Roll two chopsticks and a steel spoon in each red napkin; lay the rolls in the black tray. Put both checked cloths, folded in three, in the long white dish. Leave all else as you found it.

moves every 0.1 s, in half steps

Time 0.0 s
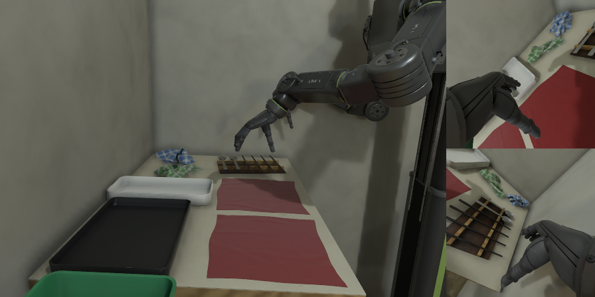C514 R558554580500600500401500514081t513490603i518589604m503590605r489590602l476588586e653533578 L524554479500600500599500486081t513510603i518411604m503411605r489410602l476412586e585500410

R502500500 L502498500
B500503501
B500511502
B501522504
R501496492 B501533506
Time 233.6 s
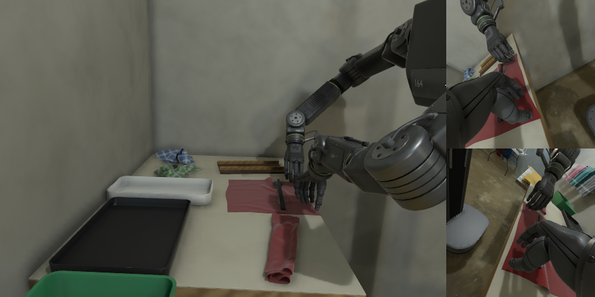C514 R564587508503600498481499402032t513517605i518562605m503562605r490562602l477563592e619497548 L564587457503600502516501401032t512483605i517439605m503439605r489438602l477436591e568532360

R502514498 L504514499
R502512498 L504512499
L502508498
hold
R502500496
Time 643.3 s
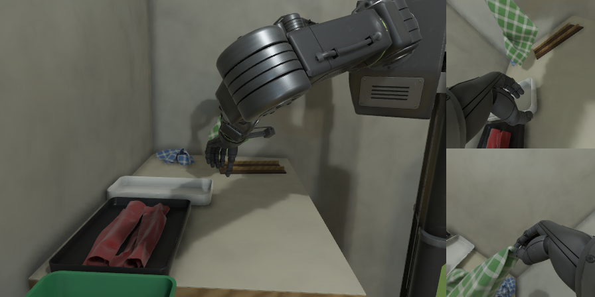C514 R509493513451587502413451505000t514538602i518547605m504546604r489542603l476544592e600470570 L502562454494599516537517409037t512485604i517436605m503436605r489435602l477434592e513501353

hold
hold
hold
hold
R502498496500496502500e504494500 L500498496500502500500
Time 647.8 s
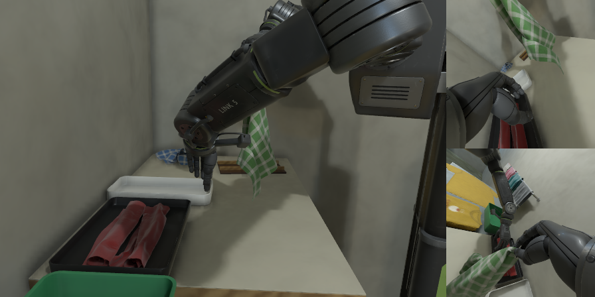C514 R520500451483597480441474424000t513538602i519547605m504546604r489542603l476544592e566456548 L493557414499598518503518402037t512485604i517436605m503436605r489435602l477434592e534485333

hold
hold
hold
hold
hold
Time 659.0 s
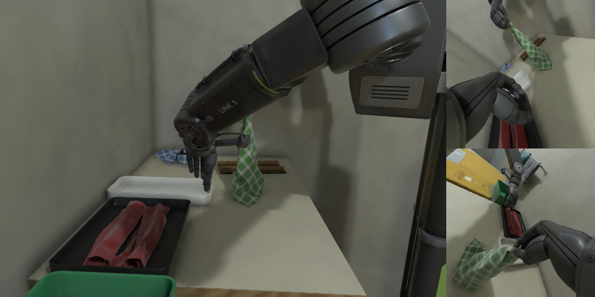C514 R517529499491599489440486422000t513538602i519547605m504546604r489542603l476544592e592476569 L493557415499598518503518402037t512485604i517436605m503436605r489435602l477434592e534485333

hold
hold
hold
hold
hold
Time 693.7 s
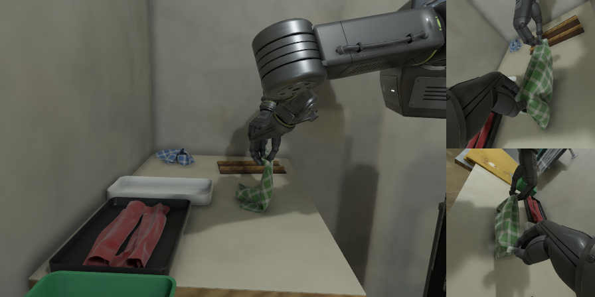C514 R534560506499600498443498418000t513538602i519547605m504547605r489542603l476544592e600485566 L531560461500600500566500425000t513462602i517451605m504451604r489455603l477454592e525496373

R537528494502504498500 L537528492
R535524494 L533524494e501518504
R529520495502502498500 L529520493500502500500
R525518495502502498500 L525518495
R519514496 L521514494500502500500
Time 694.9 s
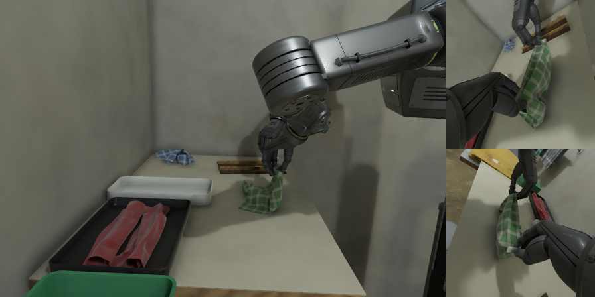C514 R541566505500600500441500419000t513538602i519547605m504547605r489542603l476544592e604487567 L539566460500600500565500424000t513462602i517451605m504452604r489455603l477454592e526502374

hold
hold
R500498498
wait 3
R506502497 L506502497500502500500
R512506497500502500500 L513506496
R521512496 L521512494502504500500
R529518495 L527518493502504500500
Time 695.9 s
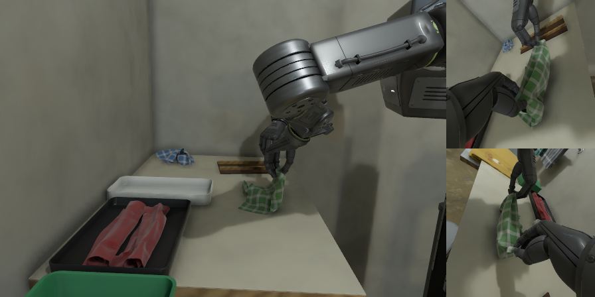C514 R543568504500600500441500419000t513538602i519547605m504547605r489542603l476544592e604488567 L541568459500600500563500423000t513462602i517451605m504452604r489455603l477454592e526503374

R533522494502502500500 L533524494502506500500
R537526494500504500500 L535526492500506500500
R539528495500504500500 L537528492500506500500
R539528495500504500500 L537528492500506500500e507524505
R539530493 L537528492500506500500e507522505
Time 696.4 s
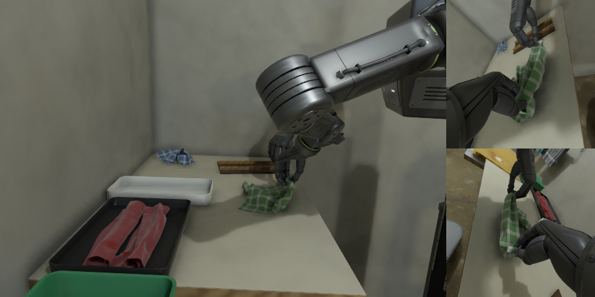C514 R551573503500600500439500421000t513538602i519547605m504547605r489542603l476544592e608491568 L548574458500600500560500420000t513462602i517451605m504452604r489455603l477454592e528508375

R539530493500504500500 L537528492500506500500e507522505
R537530492500504500500 L537530492500506500500e509526505
R537530492 L539532493500508500500e510526503
R537530494502504500500 L537530492502508500500e510524503
R537530494 L537530492502508500500
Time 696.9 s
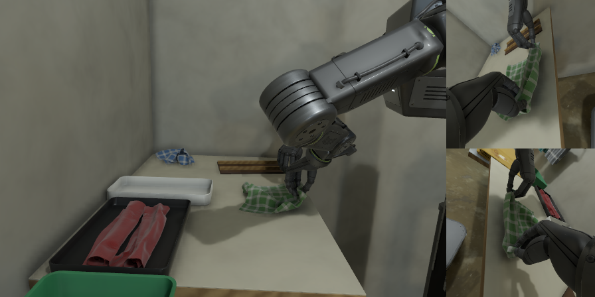C514 R558579502500600500437500422000t513538602i519547605m504547605r489542603l476544592e613495568 L555579457500600500556500417000t513462602i517451605m504452604r489455603l477454592e530513376

R535528494500504500500 L533528492500506500500
R531524494 L531526494500506500500
R525520495500502500500 L525520495
R521516496 L521514496
L513508496500502500500
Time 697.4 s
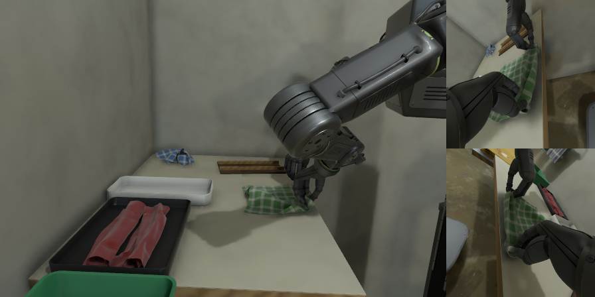C514 R564585502500600500436500423000t513538602i519547605m504547605r489542603l476544592e616499568 L561585457500600500553500415000t513462602i517451605m504452604r489455603l477454592e532518377

hold
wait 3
Rt501507497i499494498m500498499r500502500l500502500 Lt501493498i500507498m500502500r500498500l500498500
Rt500497501i499500500m499502500r500506500l500505500 Lt500503501i500502499m500499500r500495500l500495500
Rt500489502i499504500m499504500r500507500l500507500 Lt499510502i501498500m500497501r500493500l500494500
Rt500488502i499504500m499504500r500507500 Lt499511503m500497501l500494500
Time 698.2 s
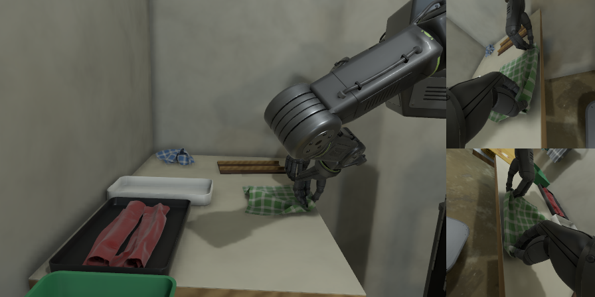C514 R564585502500600500436500423001t512535603i518548605m503549605r489547602l476549592e617499568 L562585456500600500553500415002t513465603i517451605m503451604r489451602l477450592e532519377

Rt500490502i500504500r500505500l500505500 Lt499510502i500497501
Ri500503500m500503500r500504500l501505500 Lt500507501i500497500m500497500r500496500l500496500
Rt500495500i500505500m500504500r500505500l501506500 Lt500505500i500496500m500496500r500495500l500496500
Rt500497500
Rr500503500l500503500
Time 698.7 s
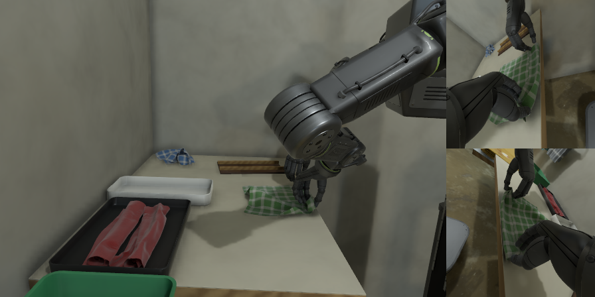C514 R564585502500600500436500423018t512524604i518555605m503555605r489555602l477557592e617499568 L562585456500600500553500415019t512476604i518445605m503445605r489444603l477443592e532519377

Rt500497500i500503500m500503500r500503500l500503500 Lt500502500i500497500m500497500r500498500l500497500
R502498498t500495500i500504500m500504500r500505500l500504500 Lt500504500i500496500m500495500r500496500l500495500
R502494498t500497500i500502500r500503500l500503500 L502496498t500503500i500497500m500497500r500498500l500497500
R502488498t500494500i500505500m500506500r500506500l500505500 L502488498t500506500i500495500m500495500r500495500l500495500
R500480498t500497500i500503500m500503500r500503500l500503500 L500480498t500503500i500498500m500498500r500498500l500498500
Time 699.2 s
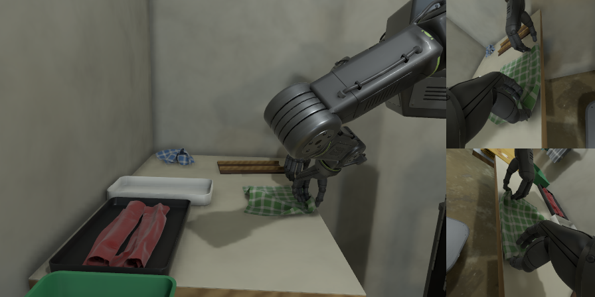C514 R564584502500600500436500423030t512518604i518560605m503561605r489561602l477562592e617499568 L562584456500600500553500415029t512481604i518440605m503440605r489439603l477438592e532518377

R500470498t500496500i500504500m500504500r500504500l500504500 L500470498t500505500i500496500m500496500r500495500l500496500
R502462498 L500462498
R502456496i500502500 L502454498e488476503
R502456496l500501500 L502456498m500499500e486474502
R500468498 L502468498
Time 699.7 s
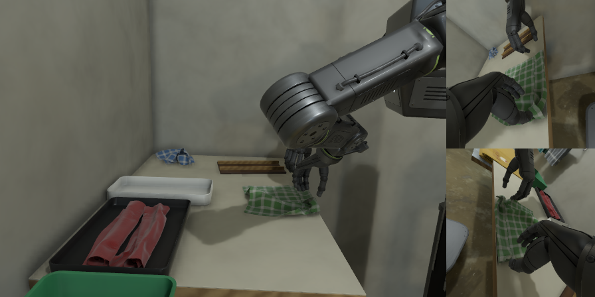C514 R564577502500600500436500423035t512516604i518563605m503564605r489564602l477565592e620495569 L562577456500600500553500415036t512485604i518437605m503437605r489436603l476435592e530515377

hold
hold
R502498498
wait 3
R496496498500502500500t500503500i500496500m501496500r500496500l500496500 L498496498500498500500t500499500i500501500m500501500r500504499l500503500
R492494497500504500500t501505500i500498500m501499500 L492494497500494500500t501494499i500502500
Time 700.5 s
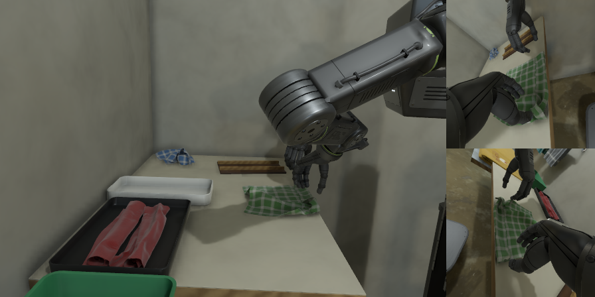C514 R564575502500600500436500423035t512516604i518564605m503563605r489564602l477566592e620494569 L562575456500600500553500415036t512485604i518437605m503437605r489436603l476435592e530513377

R484492496t500502500m500499500r500497500l500499500 L486492498500490500500t500498500m500502500r500503500
R480492496500506500500t500503500i500499500m500499500l500499500 L480492498500488500500t500497500r500502500
R474490495500508500500t501510498i500494499m500497499 L472490497500484500500t501490498i500505499m500504499
R468490496502510500500t500501500i500499500m500500501 L468490496500480500500t500499500i499500500m500501500
R462488495502510502500t501508499i500496500m500498500 L462488495500478502500t501492499i500504500m500503500
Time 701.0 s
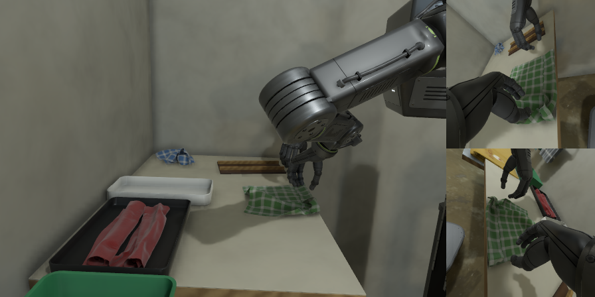C514 R559573501500600500432500427022t513524603i518558605m504560605r489560602l477562592e617495569 L557573456500600500561500421024t513477603i518441604m503440605r489440602l476438592e529513375

R458488495502512502500t500495501i500502501m500500501 L462490495500476502500t499504501i500499501m500500501
R456490495500512502500m500499500 L460492495500474502500e496492498
R456492495500512500500 L460492495500474500500
R456494495502512502500 L460494495500474502500
R456494495502512502500e465504492 L460496495500474502500t500501500
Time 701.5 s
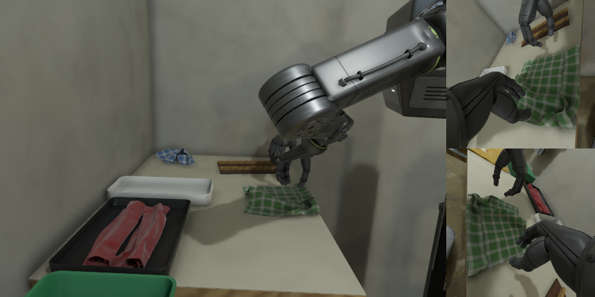C514 R550571500500600501426500433027t513520604i518560606m503560605r489560602l477562592e611496567 L548571455500600500574500433027t512480604i518440605m503440606r489440602l476438592e529511375

R456496497502514502500e465504490 L462498495500474502500e495492505
R456496495500514502500 L462498497500476500500e486472518
R454498494500514502500 L462498497498474500500e476454529
R456502497502514502500 L462498497498474502500e474446535
R456506497502514500500 L462502495498474502500e477450536
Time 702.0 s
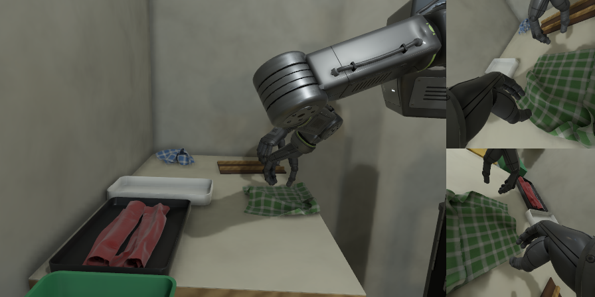C514 R540571500499600501420500440028t513520604i518560606m503560605r489560602l477562592e604497565 L540571455500600499586500449028t512481604i518440605m503440606r489440602l476438592e526506378

R458512495502512500500 L464506496500474502500e484462532
R462518495502512502500 L466514496500474502500e487472527
R464522496502512502500 L466518496500474500500e493482527
R466526496502512502500 L466524496498476500500e495492524
R468528496500510502500 L466528496498476500500e499500526
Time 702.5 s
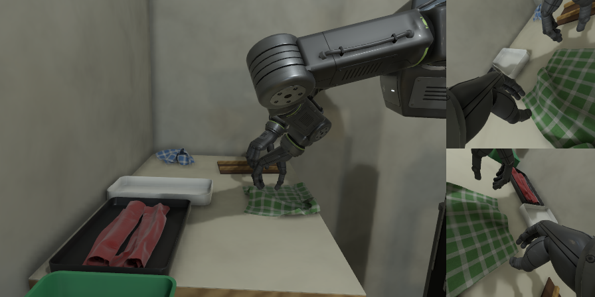C514 R531575499499600502415500448028t513520604i518560606m503560605r489560602l477562592e598501562 L532574454499600498594500466028t512481604i518440605m503440606r489440602l476438592e524500384

R470530496500510502500 L468532496498476502500e499506522
R474528497502508502500 L470532496500476502500e502510520
R478526497502508502500 L476530497500480502500e502514516
R482522498502506502500 L480526498500484502500e503514512
R488518497500506500500 L486520498500488500500e503512510
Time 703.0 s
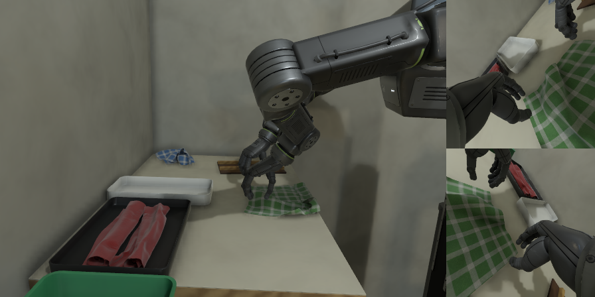C514 R526581499498600503411500453028t513520604i518560606m503560605r489560602l477562592e594506559 L525581454499600497598500481028t512481604i518440605m503440606r489440602l476438592e524502388

R492512499 L488514497500490500500
R496506498 L494508497
hold
R500500498
hold
hold
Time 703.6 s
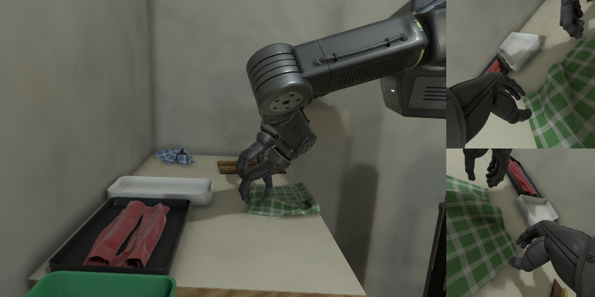C514 R524583499498600503411500455028t513520604i518560606m503560605r489560602l477562592e593507558 L524583454499600497599500486028t512481604i518440605m503440606r489440602l476438592e524503389

R502506498 L502506498
R502514496 L502514498
R502520496502500502500 L502522498
R502522496 L502524496
R500522496 L502522496500498502500
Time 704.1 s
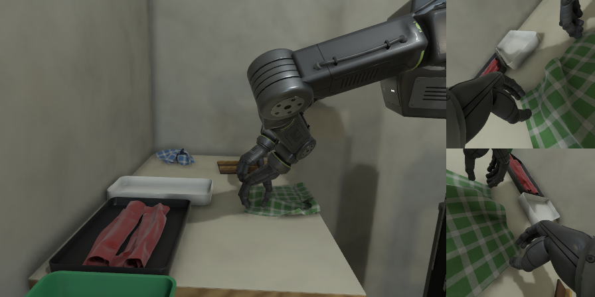C514 R524586499498600503411499455028t513520604i518560606m503560605r489560602l477562592e593509557 L524586454499600497599500486028t512481604i518440605m503440606r489440602l476438592e525505389

R502522496 L502520496
R500514496 L502514498
hold
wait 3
R502500498 L502500498
R502504498 L502502498
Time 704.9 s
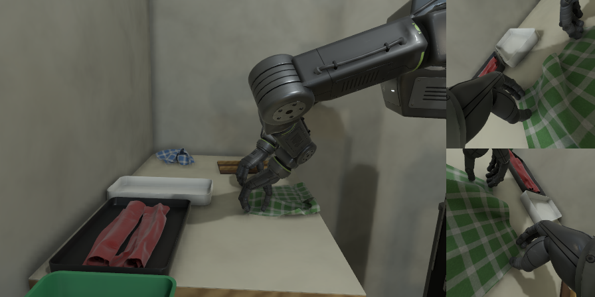C514 R524589498497600503411499455027t513520604i518560606m503560605r489560602l477562592e593511556 L524589453499600497599501487028t512481604i518440605m503440606r489440602l476438592e525507390

R502506498 L502504498
R502506498 L500506498
Rt500499500 L500506498
hold
hold
R502504500 Lm500500499
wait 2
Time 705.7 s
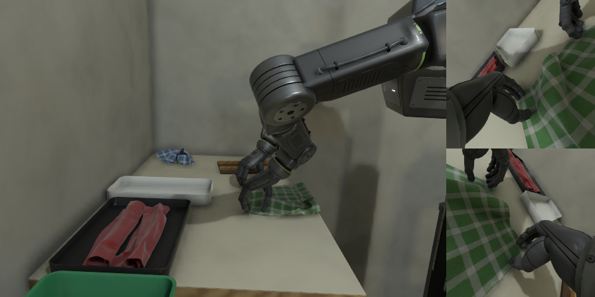C514 R524590498497600503411499455028t513519604i517559605m503560605r489560602l477562592e593512555 L524590453498600497599501486028t512481604i518440605m503440605r489440602l476438592e526508390

Rt500502500i500498500m500499500r500496500l500496500 L502504498t501498500i500502500r500504500l501505500
R504504500t501510498i500494499m500497499r500494500l500494500 L504504499t501490498i500506499m500503500r500506500l501507500
R506504501t502518495i500490497m500495498l500494500 Lt502482495i500510497m500505499
R508504501t502520494i500489497m500494498r500496500l500496500 L506504497t502481494i500511497m500506499l500503500
R508502501i500492498m500495499r500497500l500497500 L506502497t501486496m500505499r500502500l500502500
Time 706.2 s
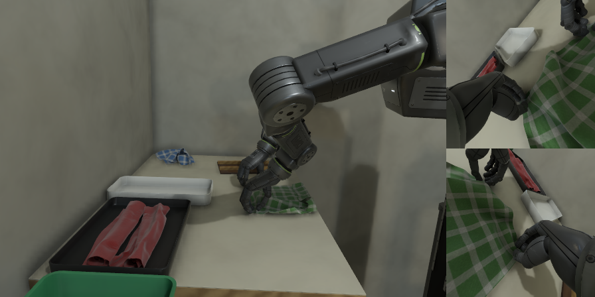C514 R525590498497600503411499455003t514536600i517550603m504554603r489554603l477555592e593512556 L524590453498600497599501486004t514464600i518450603m503446604r489446602l477444592e526508390

R508502501m500496500r500497500l500497500 L508502497i500505499r500503500l500503500
R508502501i500495499m500497500r500497500l500497500 L508502497t500496500i500504500m500503500r500504500l500504500
R506504503t500506498i500494499m500497500r500497500l500497500 Lt500496499i499505499m500503500r500504500l500504500
R506504503m500497500r500497500l500497500 L506502499m500503500
R506504503t500507498i499493499 L506504499t501494498i499506499m500504500r500503500l500503500
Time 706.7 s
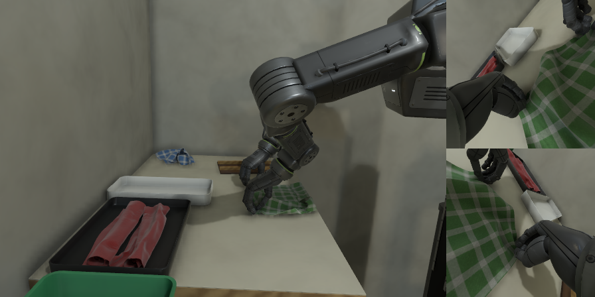C514 R525590499497600503411499455000t514537600i518549604m503550604r489549603l477551592e594512556 L525590453498600497599501486000t513460600i517453603m503451603r489451602l477449592e526509390

R508504503t501508497i499493498m500497499r500497500l500498500 L506504499
R508506503t501509497i499492498m500497499l500498500 L508504497r500503500l500502500
Rm500496499r500498500l500498500 Lt501493498i500508498m500502500r500503500l500503500
R508506503 L508506497498500498500t501493497m500502499
Rt501510496i500491497r500498500l500498500 Lt501492497m500502499r500502500
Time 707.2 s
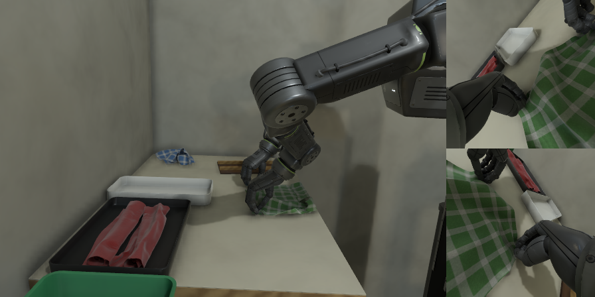C514 R526590499497600503411499455000t514537601i517549604m503549604r489547603l476548592e595512557 L526590453498600497599501486000t513459600i517453604m503454603r489455602l477453592e526509390

Ri500490497m500496499 L506504499i500509497m500503499r500502500l500502500
L504504499
Rt501511496
Rm501496498r500499500l500499500 Lt502491496r500501500l500501500
Rt501512495 Li499509497
Ri500489496m501495498r500499500 Lm500502500
Rl501499500 Ll500501500
Lt502491496i500510496m500503499r500501500e497494506
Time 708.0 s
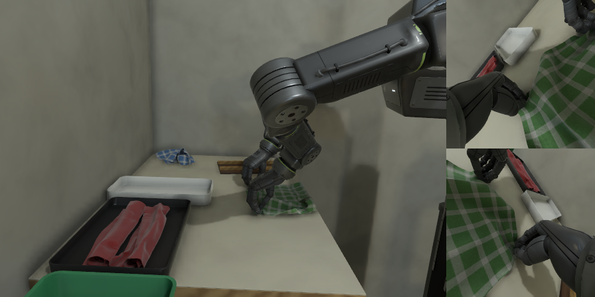C514 R527590499497600503411498455000t514537602i517549605m504548605r489544603l476546592e595512557 L527590453499600497599501486000t512459601i517454605m503455604r489457602l477455592e526509390

R504502500 L500500496t502490496
R504496502500500498500m500495498 L500494496l500501500
R501488504r500499500 L499486496e494480501
R500480504500500498500 L497476496i499510496r500501500e492474501
R500470504 L497466494m501503499e489464495
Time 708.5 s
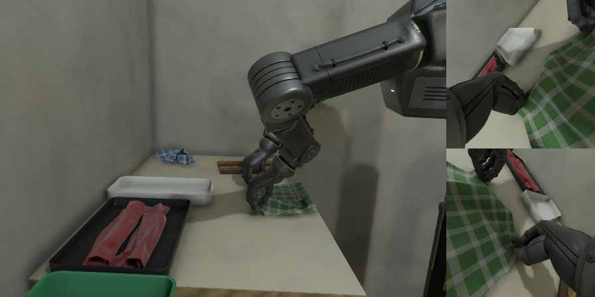C514 R526588500498600503411499455000t514537602i517549605m504547604r489543603l477545592e595510557 L526588453499600496599501486000t512458601i518454605m503456603r489458602l476457592e525506391

R500462504500500498500 L495460491e489462493
R500456504 L493454493500502498500t500507504i499501501m500499502r500503500l500503500e489456493
R500466502500500498500 L495466495t500505504i499504501m500502502
Lt500504503m500501501r501500500l501502500
L500494498500500500500t501494498i500507498m500503499r501497500l501497500
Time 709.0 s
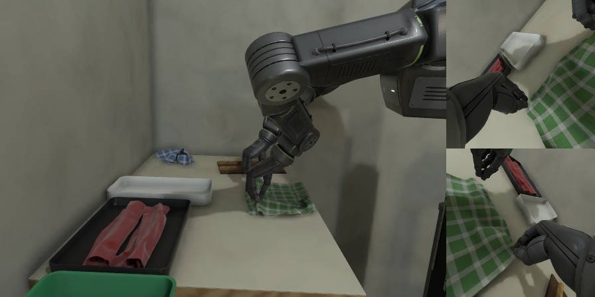C514 R526581501499600503411500455000t514537602i517549605m504547604r489543603l477545592e595506559 L525581452500600496599499486000t512464605i518455606m504457606r489461602l476459592e523499389

Lt501488496i499509497m500504498
Lt501496498i500505498m500502499r500498500
Ll500499500
Lt501498500i500504499
Lt501496499i499504499
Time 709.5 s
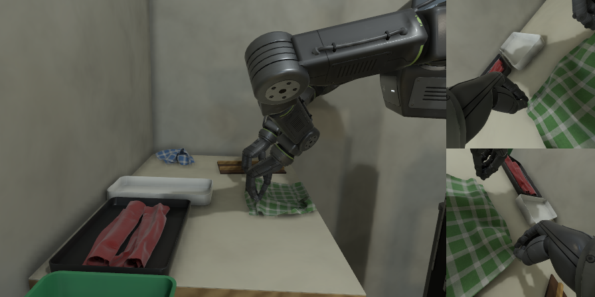C514 R526581501499600503411501455000t514537602i517549605m504547604r489543603l477545592e595506559 L525581452500600496599500486000t512463604i518456606m503458605r490458602l477456592e523499389

Lt501498499i499502499m500500499r500499500l500499500
Lt500503499i500498499m500496500r500495500l500495500
Lt500508500i500493500m500492500r500493500l498492500
Lt500507500i500493500r500493500l500493500
Li500494499r500495500l500495500
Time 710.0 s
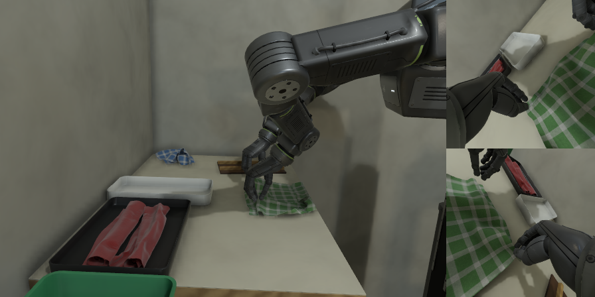C514 R526581501499600503411501455000t514537602i517549605m504547604r489543603l477545592e595506559 L525581452500600496599500486005t512469604i518453606m503451605r490451602l476449592e523499389

hold
hold
Lt501502500i500498500m500499500r500499500l500499500
Li500499500
L502500498500498500500t500502500i500498500m500498500r500498500l500499500
Lt500504500i500497500m500496500r500496500l500497500e499494510
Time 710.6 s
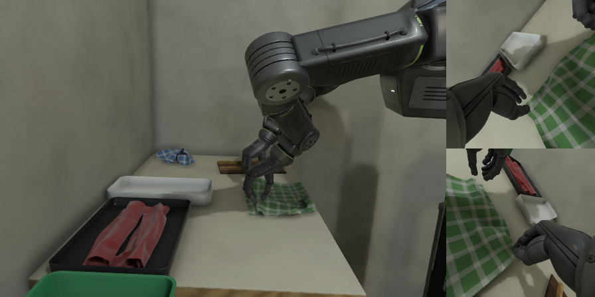C514 R526581501499600503411501455000t514537602i517549605m504547604r489543603l477545592e595506559 L525581451500600496599500486013t513473604i518448605m503448605r490448602l477446592e523499389

L502500496500496500500t500502500i500498500m500498500r500498500l500498500
L502502496500494502500t500505500i500495500m500495500r500495500l500494500e498490518
L504504497500494502500t500502500i500498500m500498500r500498500l500498500e497488522
L504508497500494502500t500506500i500494500m500494500r500494500l500494500e498490520
L504510497e500498516
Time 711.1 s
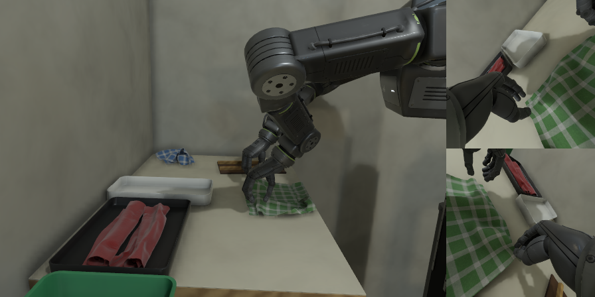C514 R526581501499600503411501455000t514537602i517549605m504547604r489543603l477545592e595506559 L526582451499600496599501490024t512479604i518442605m503442605r490442602l476440592e522497393

L504512497500496500500e501504510
L502514496e501508504
R502498498 L502516498e501510504
L502518498e503514504
L502518498e503514504
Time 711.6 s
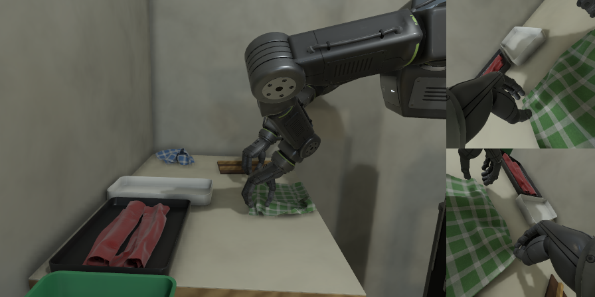C514 R526581501499600503411501455000t514537602i517549605m504547604r489543603l477545592e595506559 L526585451499600496600500491029t512481604i518440605m503440605r490439602l476438592e523498394

L502518498e503512504
L502516498e501508504
L502514498
L502512498
L502508498
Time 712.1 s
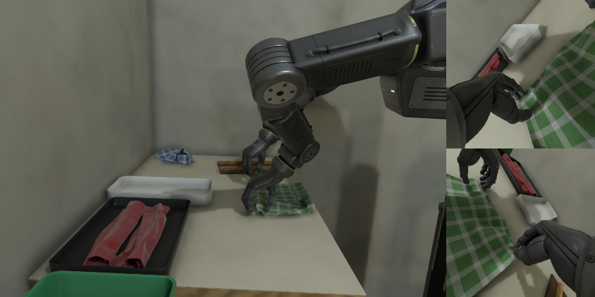C514 R526581501499600503411501455000t514537602i517549605m504547604r489543603l477545592e595506559 L526588451499600496600500491029t512481604i518440605m503440605r490439602l476438592e523501395

hold
L500502498
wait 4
L502500498
L502502498
L502504498
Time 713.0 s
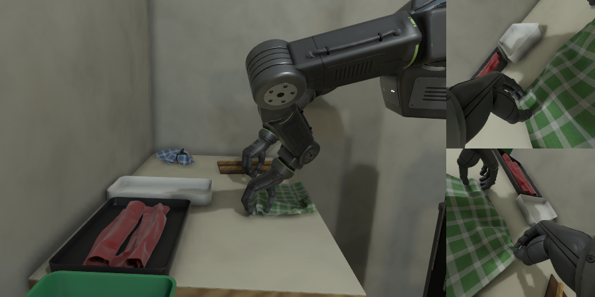C514 R526581501499600503411501455000t514537602i517549605m504547604r489543603l477545592e595506559 L526589451499600496600500491029t512481604i518440605m503440605r490439602l476438592e524501395

L502504498
L502504498
L502506498
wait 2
Lt501499500i500501500m500501500r500502500l500501500
L500504498t501495500i500502500r500505500l500505500
Lt501487497i500506499m500503499r500505500
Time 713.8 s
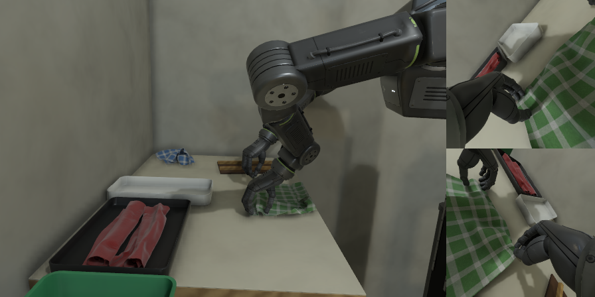C514 R526581501499600503411501455000t514537602i517549605m504547604r489543603l477545592e595506559 L526590451499600496600501491027t512479604i518440605m503441605r490442602l476441592e524502395

L500502498t502480495i500510498m500505499r500504500
Lt502482494i500510497m500505498r500503500l501503500
L502502498t501488496i500508498m500505499r500503500l501503500
Lt500496499r500504500l500504500
Lt500502502i500501501m500501501
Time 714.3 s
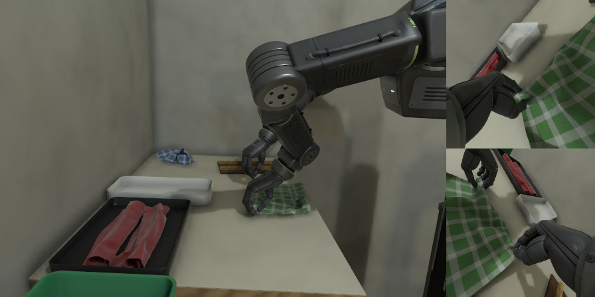C514 R526581501499600503411501455000t514537602i517549605m504547604r489543603l477545592e595506559 L526590451499600496600500491001t514462600i518450603m503447603r490448602l477446592e524502395

L502502498t499504502i500500501r500503500l500503500
Lt499506503i500499501r500502500
Lt499505502r500502500l500502500
Lt500505502i500498501m500500501r500502500l500502500
Lt500504501
Lt500504501r499500500l501500500
Lt499505502i500497502r500496500l500496500
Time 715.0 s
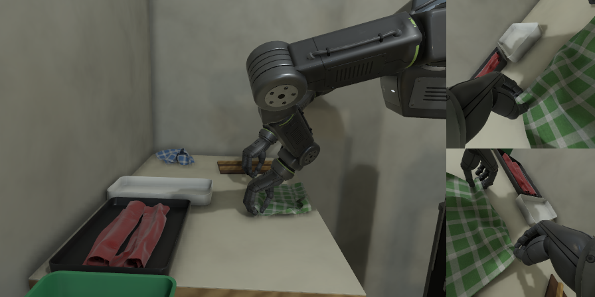C514 R526581501499600503411501455000t514537602i517549605m504547604r489543603l477545592e595506559 L526590451499600496600501491008t513469603i517450604m503447605r489451602l477450592e524502395

Lt500501501i500497501r500499500l500500499
Lt500496499i500500501m500501500r500501500l500501500
Lt501492497i500502499m500503499r500503500l500503500
hold
L502502496t501489496i500505498m500503499
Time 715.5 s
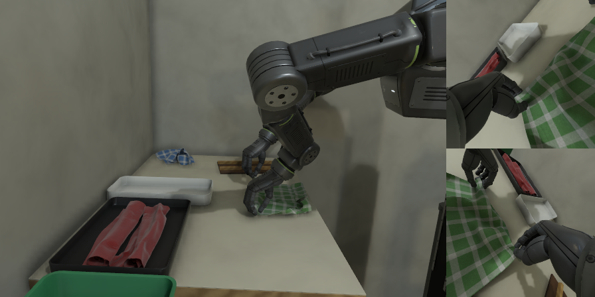C514 R526581501499600503411501455000t514537602i517549605m504547604r489543603l477545592e595506559 L526590451499600496600501491002t513464602i517451604m503449604r489452602l477450592e524502395

Lt501488495i500506498m500503499r500501500
L502502498
Lt501489495l500501500
Li499507498m500502499r500501500
Lt501489495
hold
Lm500502500
